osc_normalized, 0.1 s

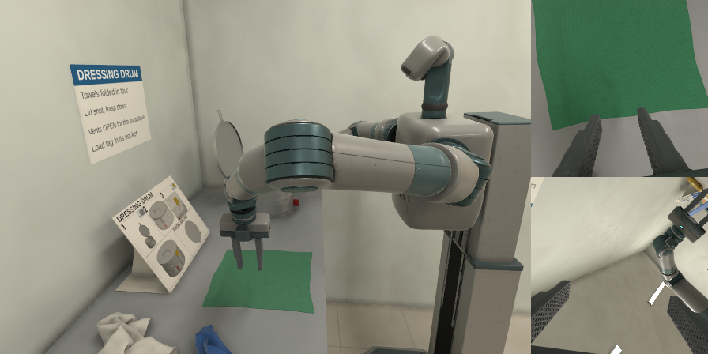R 514 -255 366, 29 88 36, -73 45 -51, 128. L 564 170 140, 0 -20 -98, -100 0 0, 48. Base. Camera 384 977 667, 14 -94 -31, -99 -14 -4

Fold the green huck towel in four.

[-0.079, 0.086, -0.066, -0.082, -0.132, 0.083, -1.00, 0.000, 0.000, 0.000, 0.000, 0.000, 0.000, 0.26, 0.000, 0.000, 0.000]
